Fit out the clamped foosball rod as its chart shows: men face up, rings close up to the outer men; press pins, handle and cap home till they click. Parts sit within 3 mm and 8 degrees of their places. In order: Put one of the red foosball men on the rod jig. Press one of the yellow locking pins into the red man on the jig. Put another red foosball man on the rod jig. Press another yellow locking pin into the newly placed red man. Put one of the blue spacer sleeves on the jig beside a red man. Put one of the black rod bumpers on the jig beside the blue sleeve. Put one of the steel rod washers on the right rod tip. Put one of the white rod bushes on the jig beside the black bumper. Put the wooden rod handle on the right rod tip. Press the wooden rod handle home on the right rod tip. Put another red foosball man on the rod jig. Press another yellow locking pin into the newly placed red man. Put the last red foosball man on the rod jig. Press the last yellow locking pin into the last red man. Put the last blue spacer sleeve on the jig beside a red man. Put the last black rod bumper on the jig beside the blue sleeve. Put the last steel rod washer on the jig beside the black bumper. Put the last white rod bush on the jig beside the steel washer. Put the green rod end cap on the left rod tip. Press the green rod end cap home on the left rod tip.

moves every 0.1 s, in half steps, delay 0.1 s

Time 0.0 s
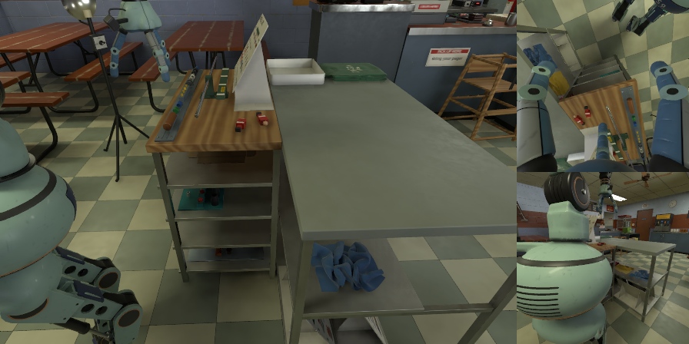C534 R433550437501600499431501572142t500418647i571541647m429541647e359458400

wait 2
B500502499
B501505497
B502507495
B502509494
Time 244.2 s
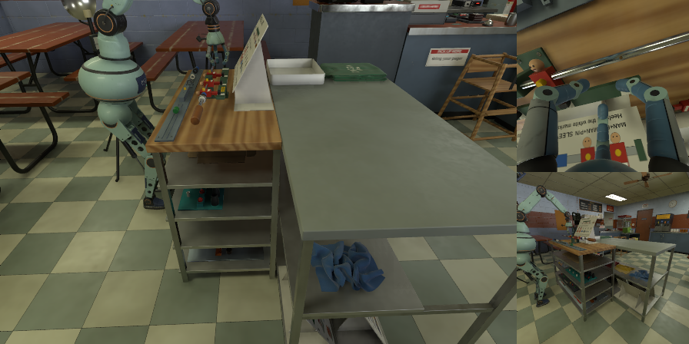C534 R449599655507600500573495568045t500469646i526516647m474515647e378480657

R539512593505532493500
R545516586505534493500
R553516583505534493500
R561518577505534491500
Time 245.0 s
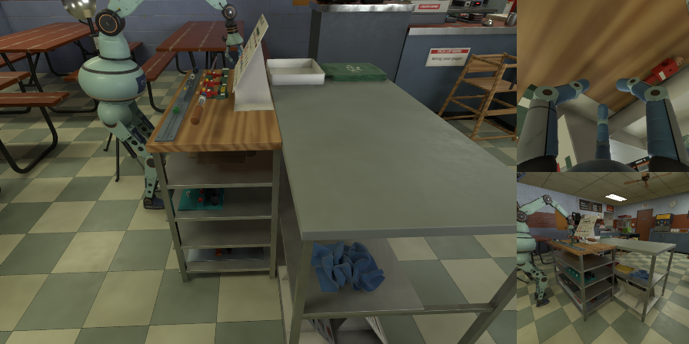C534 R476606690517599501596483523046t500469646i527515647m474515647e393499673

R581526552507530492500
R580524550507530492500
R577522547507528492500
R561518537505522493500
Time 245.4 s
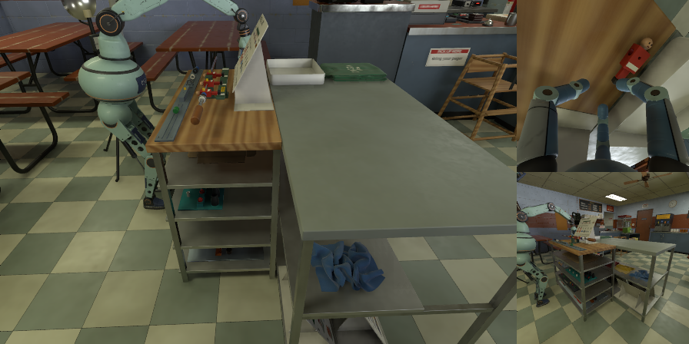C534 R493612701522598501598478499046t500469646i527515647m474515647e401518679

R542514526504516495500
R523506513
R508502503
hold
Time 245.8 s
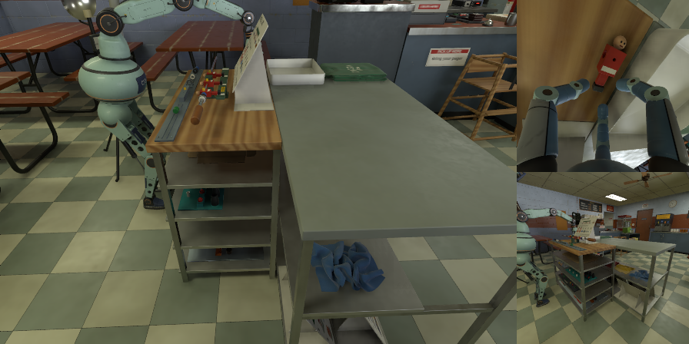C534 R499613705524597501597477492046t500469646i527515647m474515647e404528681

hold
hold
hold
hold
R509514499500498500500
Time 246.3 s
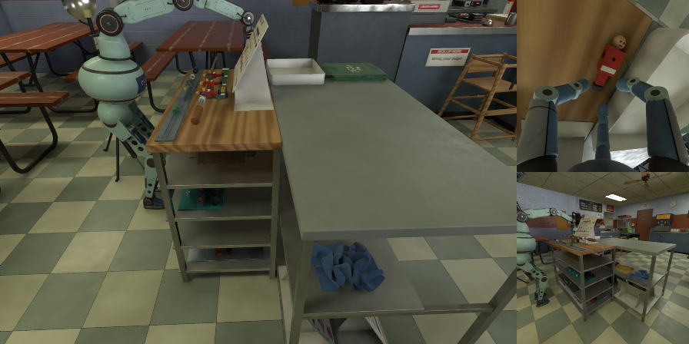C534 R499613705524597501597476492046t500469646i527515647m474515647e404527681

R519530500
R519538500498498499500
R515536501498498499500
R508532501
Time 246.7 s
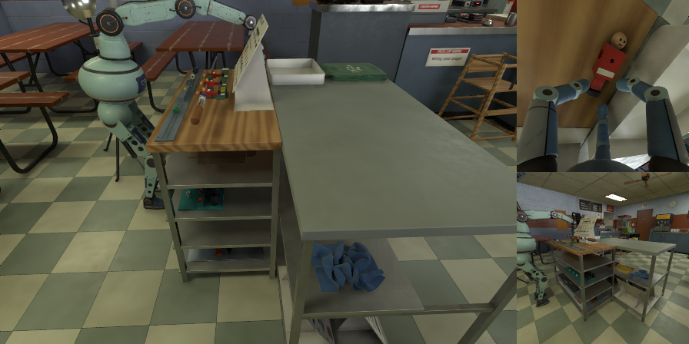C534 R503620705524597501597476494046t500469646i527515647m474515647e406540682

R506528500
R504516499
hold
hold
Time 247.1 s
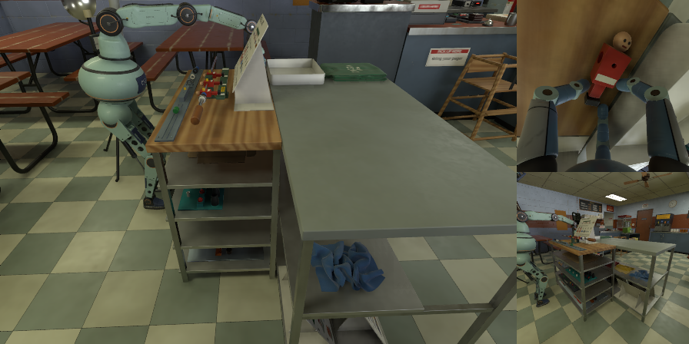C534 R503624705524597501597476494045t500469646i527515647m474515647e406545682

Rt500504501i495497500m505497500
hold
Rt500504500
Rt500506500i495497500m505497500
Rt500506500i495497500m505497500
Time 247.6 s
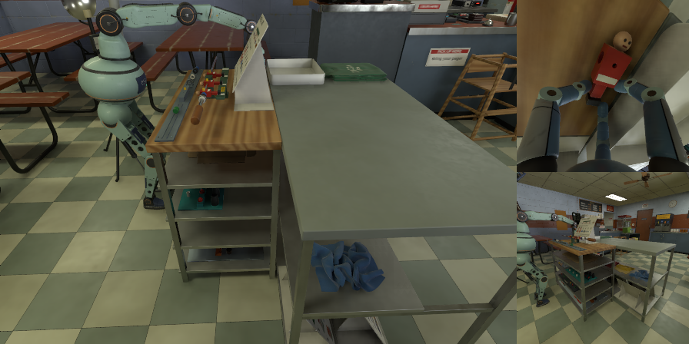C534 R503624704524597501597476494036t500473647i523513647m478513647e406544682

Rt500501500i495497500m505497500
Ri500500499m505496499
Rt500499499m506496499
hold
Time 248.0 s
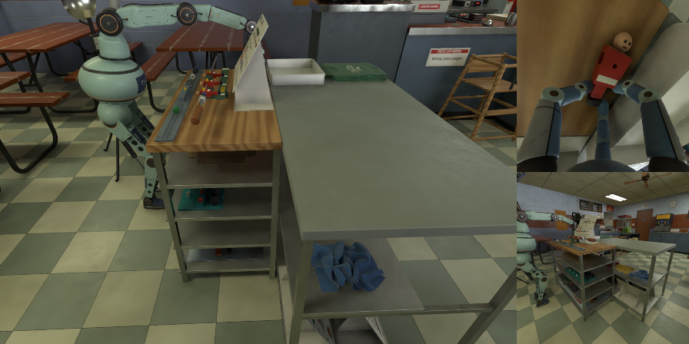C534 R503624705524597501597476494030t500474647i520513647m483510647e406544682

Rm505497500
Rm505497500
Rm505496499
Rm506495499
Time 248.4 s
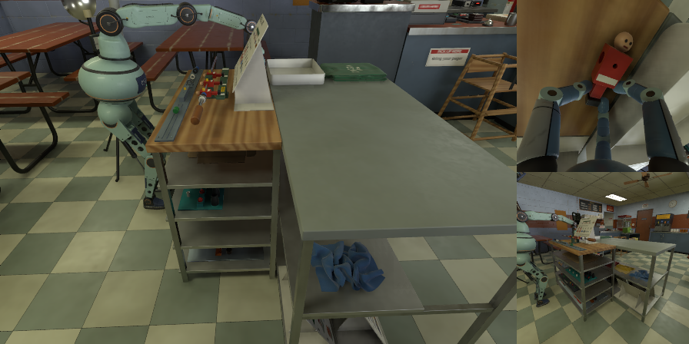C534 R503624705524597501597476494029t500474647i521513646m486509648e406544682

Rm506495499
Rm506495499
Rm506495499
Rt500505498i496497498m507495495
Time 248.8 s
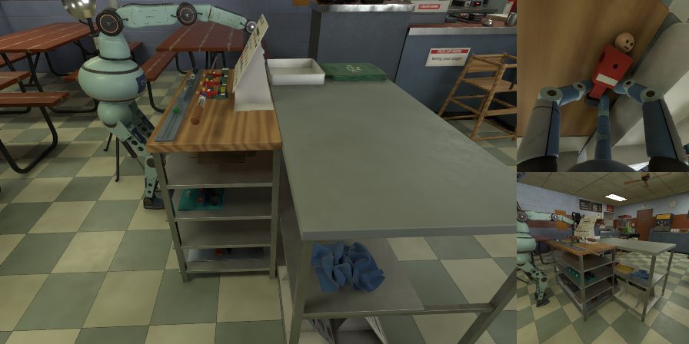C534 R503624705524597501597476494026t500473647i521513646m491507648e406544682

Rt500513495i485491493m516489488
Rt500521491i477486487m524484480
Rt500522490i478486486m521485481
Rt500521490i484491490m518485484
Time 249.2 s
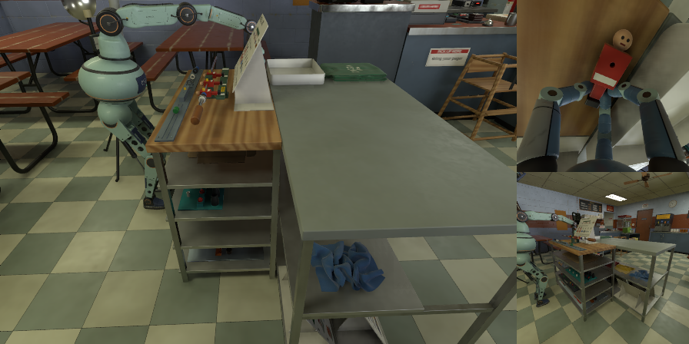C534 R503624705524597501597476494011t500476646i511506642m500505643e406544682

hold
hold
hold
R490476505500494500500
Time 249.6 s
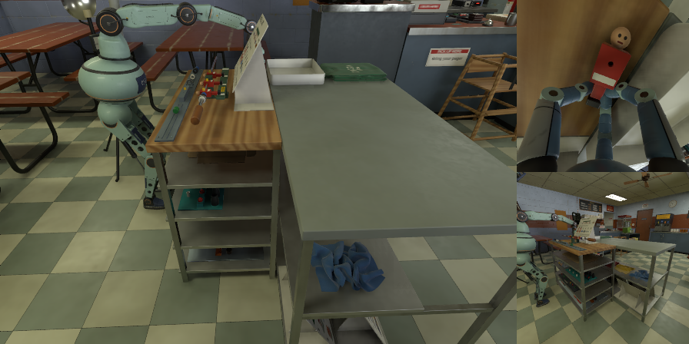C534 R503624705524597501597476494011t500477646i511505642m501505643e406544682

R474454512496484501500
R449456530489464502500
R427470548483444507500
R418476556482434508500
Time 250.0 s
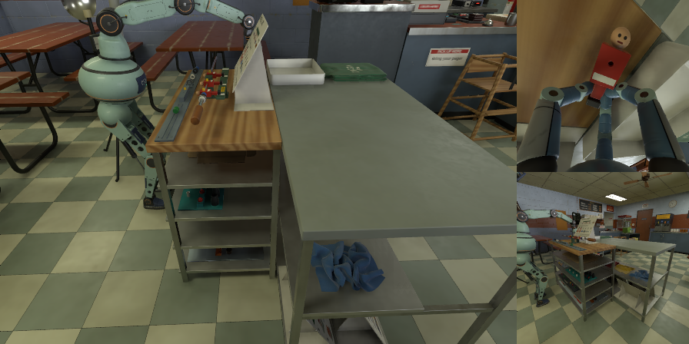C534 R498617708524597500597476509011t500477646i511505642m501505643e404529683

R417480553482430508500
R417482549484430509500
R413480547484430509500
R410480542484432509500
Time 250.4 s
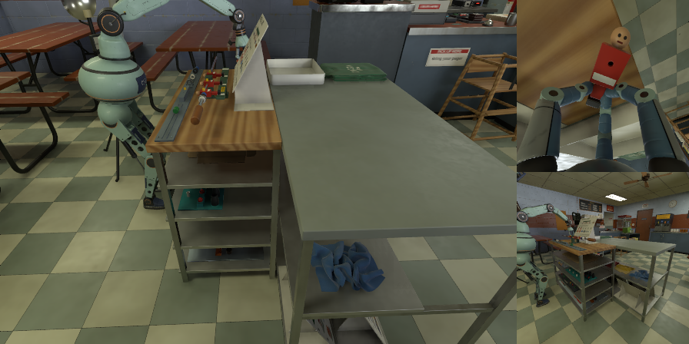C534 R477612721518598498576487564011t500477646i511505642m501505643e393509691

R409482535485432512500
R408484533485432512500
R414484526488436510500
R431488520490450509500
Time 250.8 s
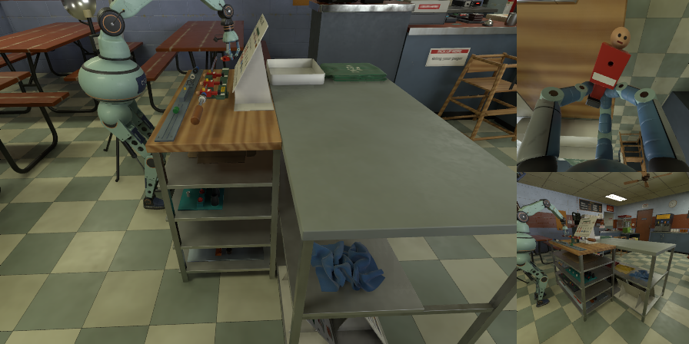C534 R457608729514599495534500594011t500477646i511505642m501505643e385498694

R450492514493464508500
R474496508496480505500
hold
hold
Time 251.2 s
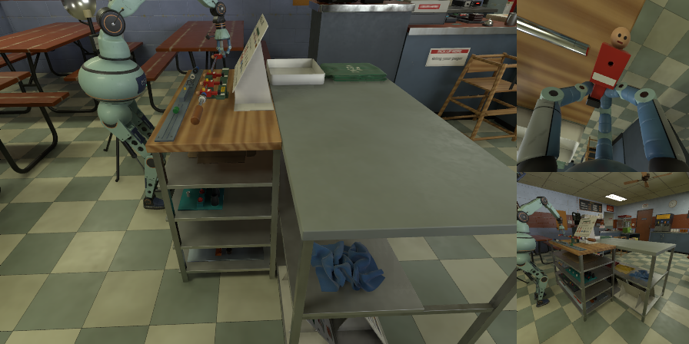C534 R448607731511599493511506599011t500477646i511505642m501505643e382495695

hold
hold
hold
hold
R501500490502502501500
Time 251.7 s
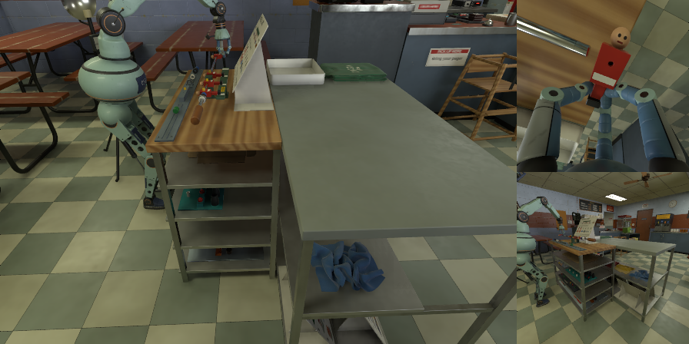C534 R448607731511599493512506599011t500477646i511505642m501505643e382495695

R500498481
R501498479
R502500484
R500502487
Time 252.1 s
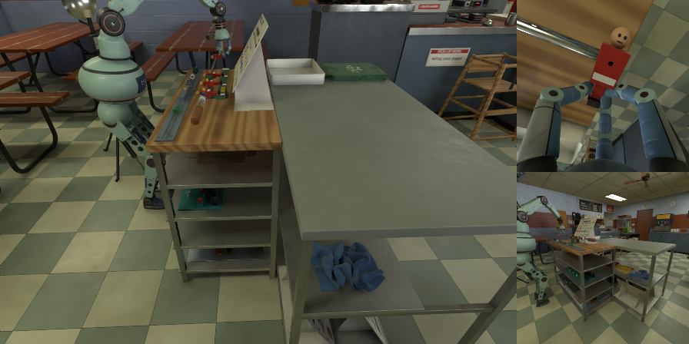C534 R448607727511599494512505599011t500477646i511505642m501505643e382493693

R500500487
hold
hold
R500500500
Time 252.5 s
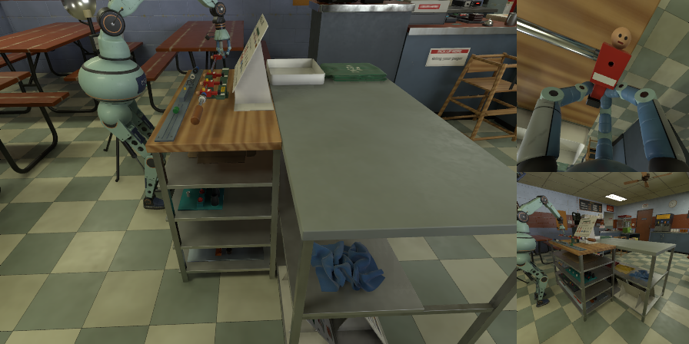C534 R448607726510599494512505599011t500477646i511505642m501505643e382493692

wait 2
R501500473
R503500444
R503500420
R505500408
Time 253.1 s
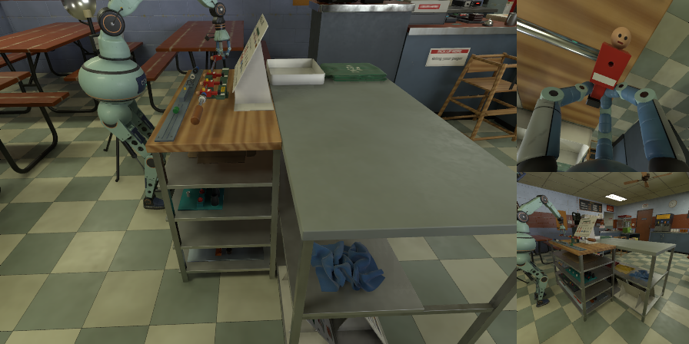C534 R448607718511599494512505599011t500477646i511505642m501505643e382490686

R505500402
R505500402
R505500402
R505500402
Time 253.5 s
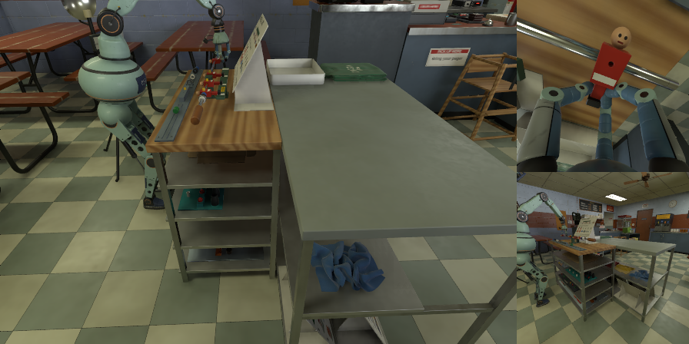C534 R449607696510599494512504599011t500477646i511505642m501505643e381486676

R505500404
R505500410
R504500429
R503500450
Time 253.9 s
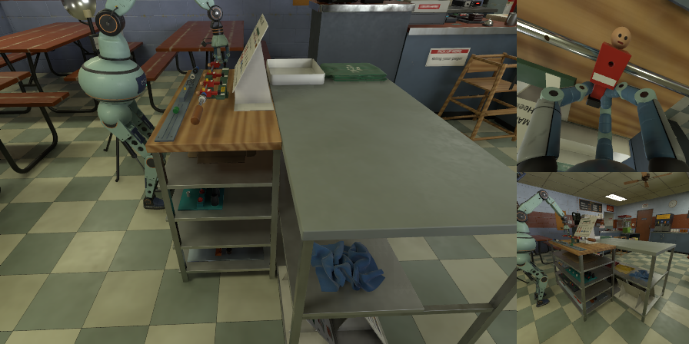C534 R450607676510599494512504599011t500477646i511505642m501505643e381484667

R501500473
Ri484492490
hold
hold
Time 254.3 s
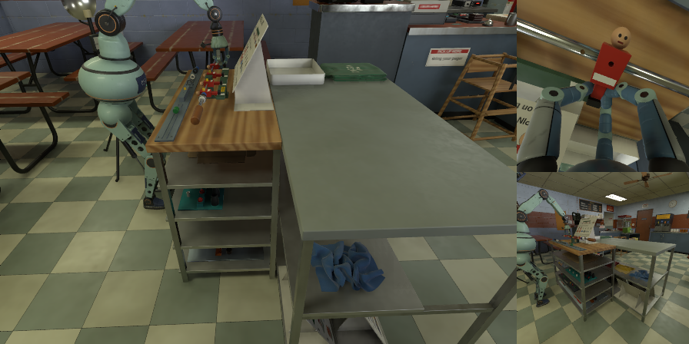C534 R450607671510599494512505599011t500477646i511505642m501505643e381484666

hold
hold
hold
R502502488501500503500
R503502474500502506500
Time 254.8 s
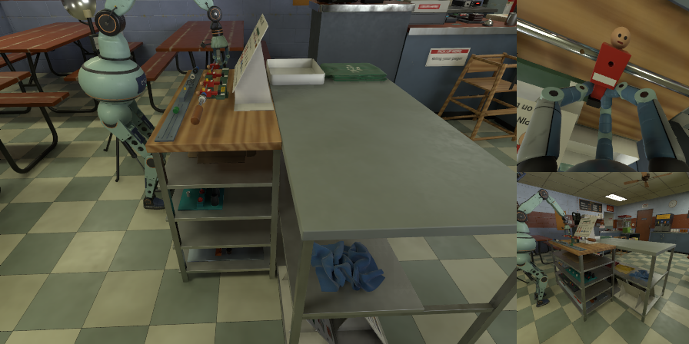C534 R450607670510599494512505599011t500477645i511505642m501505643e381484666

R503504467499502508500
R503506469499502508500
R502506475
R502506482501500503500t500519491
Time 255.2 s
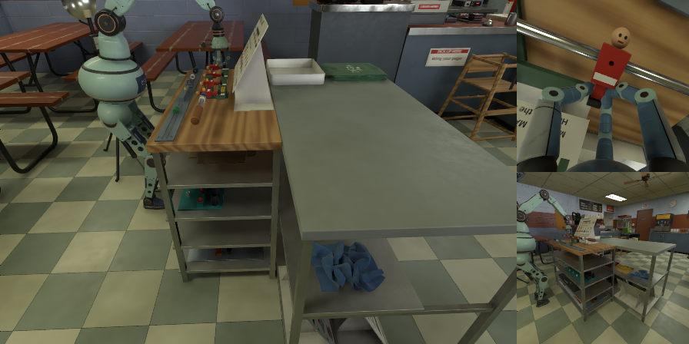C534 R451607664505600493513506599011t500478645i512506642m501506643e383486663

R502506488
hold
hold
hold
hold
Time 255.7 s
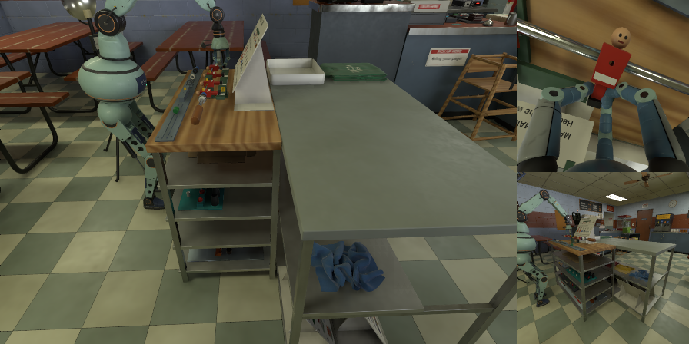C534 R451607662504600493513506599011t500478645i512506642m501506643e384486662

R501506496
hold
R501506496
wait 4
R503506497t500510496i491496495m509491493
R505506498t500501500i499500500m501500500
R507506498t500498500i502501500m498501500
